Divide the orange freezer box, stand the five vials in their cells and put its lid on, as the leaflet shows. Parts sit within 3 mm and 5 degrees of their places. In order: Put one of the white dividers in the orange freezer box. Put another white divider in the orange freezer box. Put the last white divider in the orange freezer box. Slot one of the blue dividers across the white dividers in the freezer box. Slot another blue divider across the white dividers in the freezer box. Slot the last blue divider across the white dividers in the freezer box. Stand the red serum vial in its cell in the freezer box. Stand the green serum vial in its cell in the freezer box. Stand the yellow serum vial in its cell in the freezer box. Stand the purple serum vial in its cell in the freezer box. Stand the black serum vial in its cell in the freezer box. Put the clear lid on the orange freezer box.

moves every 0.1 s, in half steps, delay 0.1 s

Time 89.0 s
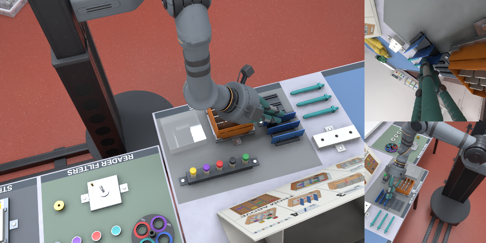C557 R557717396572566519436575483005e498613401

hold
hold
hold
hold
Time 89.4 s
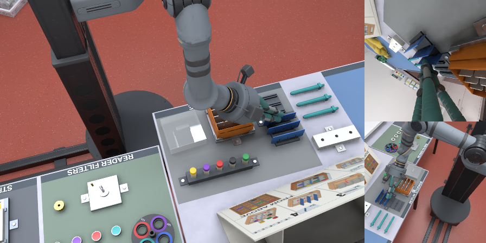C557 R557717396572566519436575483003e498613401

R500482500
R500464500
R499444501500504500500
R497434503500512500500e491440538
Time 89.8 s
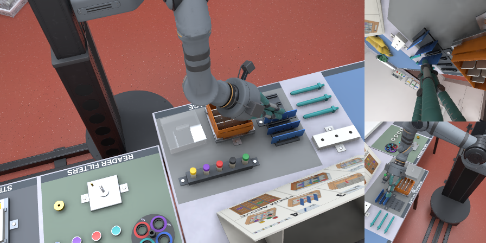C557 R557712396572567518436575484003e497609401

R490446507500530500500e487444554
R480466512501544499500e482456565
R469484512500552500500e482474568
R462496511500554500500e486482567
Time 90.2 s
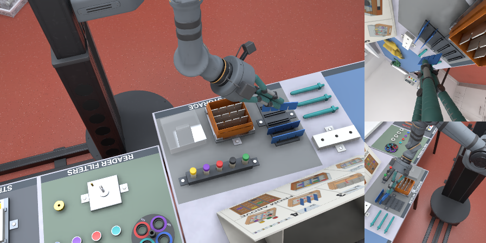C557 R554702397575566500434575500003e495597412

R462502511500556500500
R462504511500554500500
R462504511500554503500
R463502509500554503500
